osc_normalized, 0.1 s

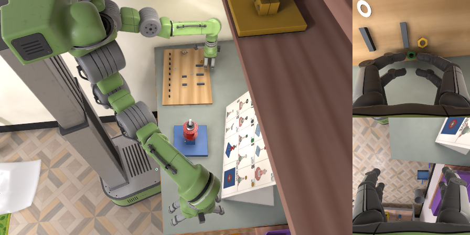R 192 -622 262, 0 0 -100, 98 -18 0, 126, tips 18 -74 147, 18 74 147, -18 74 147, -18 -74 147. L 610 107 15, 0 0 -100, 50 87 0, 19, tips 18 17 131, 18 -18 130, -18 -18 130, -18 18 130. Base. Camera 110 -768 1062, 16 51 -85, 92 -38 -5

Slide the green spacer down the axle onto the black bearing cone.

[0.000, 0.000, 0.000, 0.000, 0.000, 0.000, -1.00, 0.000, 0.000, 0.000, 0.000, 0.000, 0.000, 0.000, 0.000, 0.000, 0.000, 0.000, 0.000, 0.000, 0.000, -0.004, 0.000, 0.000, 0.000, 0.81, 0.000, -0.007, 0.000, 0.000, 0.012, 0.000, 0.000, 0.012, 0.000, 0.000, -0.009, 0.000, 0.000, 0.000, 0.000]
